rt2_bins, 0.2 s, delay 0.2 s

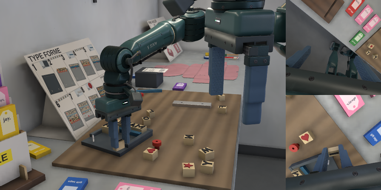R 552 -45 78, 1 0 -100, 67 74 1, 27. L 353 270 288, 0 0 -100, 18 -98 0, 110. Base. Camera 454 699 430, 5 -95 -30, -100 -4 -3

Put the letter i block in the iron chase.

0 134 85 128 128 128 140 214 128 128 128 128 128 128 0 128 128 128
